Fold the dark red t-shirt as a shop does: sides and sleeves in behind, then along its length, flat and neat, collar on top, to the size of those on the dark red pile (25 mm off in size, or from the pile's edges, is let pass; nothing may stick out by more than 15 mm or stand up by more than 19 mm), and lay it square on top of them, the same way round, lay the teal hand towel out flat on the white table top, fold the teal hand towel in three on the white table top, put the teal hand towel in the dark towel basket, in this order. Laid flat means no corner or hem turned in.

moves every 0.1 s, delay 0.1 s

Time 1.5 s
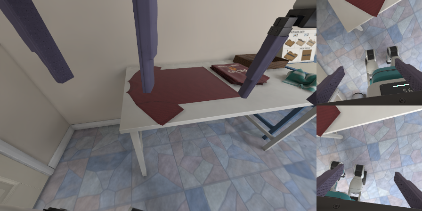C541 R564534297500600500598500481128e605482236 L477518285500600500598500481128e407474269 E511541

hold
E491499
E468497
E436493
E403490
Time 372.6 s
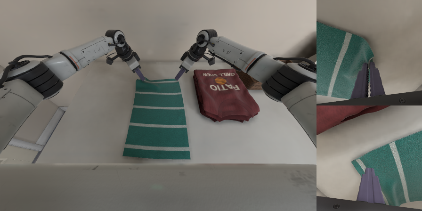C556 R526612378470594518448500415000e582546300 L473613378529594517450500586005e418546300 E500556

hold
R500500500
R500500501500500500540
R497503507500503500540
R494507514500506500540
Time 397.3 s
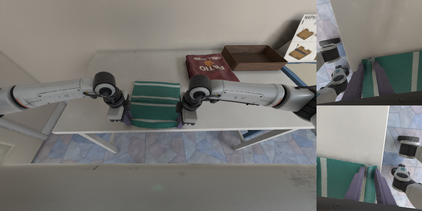C556 R524625307493600500496500400022e601553288 L460625310507600501504499600022e386550282 E500556

R500502502500500500496 L499503501499500500496
L499503501
R500502502499501500496 L499503501499500500495
R501502503 L500503502
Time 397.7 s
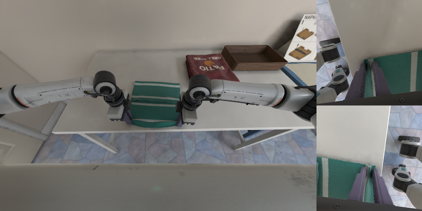C556 R524625308493600501496500400014e601553288 L460625311507600500504500600014e387550282 E500556

R501502503500500500495 L500503502500500500496
hold
R500502502500500500497 L499502502500500500497
R500502503
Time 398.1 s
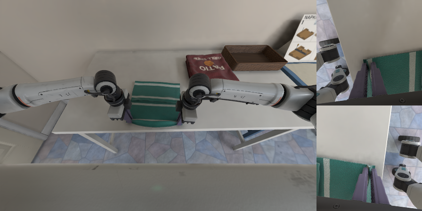C556 R524625309493600501495500400006e601553288 L460625312507600500505499600006e387550283 E500556

R500502503 L500502503
R501502503
R501502503 L499502503
R501502502500500500490 L499502502500500500490
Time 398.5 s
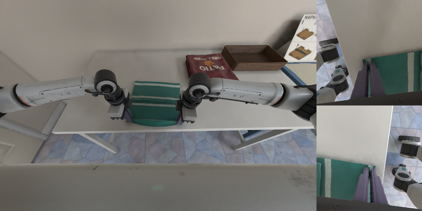C556 R524625309493600500496500400006e601553289 L460625312507600500505500600006e387550283 E500556

hold
hold
R500497503 L500498503
R500493505501500500500 L500493505
